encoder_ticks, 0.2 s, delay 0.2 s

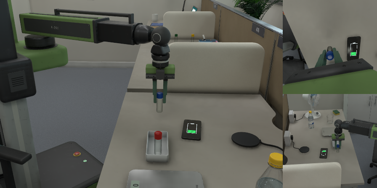R joints 72 150 0 -90 63, 253 -639 108, 0 0 -100, 71 -71 0, 25. Torso joints 614. Camera -510 -1401 569, 61 70 -38, 75 -66 -1
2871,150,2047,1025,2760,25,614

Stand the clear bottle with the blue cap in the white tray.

2882,155,2047,1025,2750,19,613
